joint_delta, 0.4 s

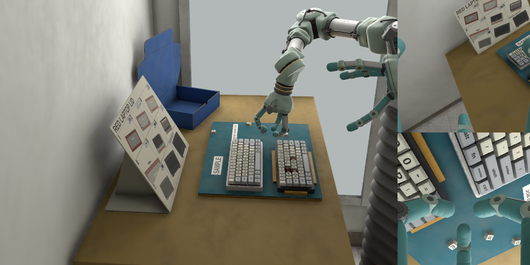R joints 71 85 -90 130 -142 90 -72, 350 -431 67, 17 -12 -98, 8 -99 13, 26, tips 0 -21 133, 18 10 133, -18 11 133. L joints 95 47 -71 138 -147 71 -46, 483 40 402, 68 -63 -37, -67 -74 5, 142, tips 0 82 147, 71 -41 147, -71 -41 147. Torso joints 386. Camera 1205 839 802, -38 -82 -43, -90 43 -2

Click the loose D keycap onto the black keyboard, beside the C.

R474582521299663419642501t500500500i499500500m501500500 L500500500499500500500500
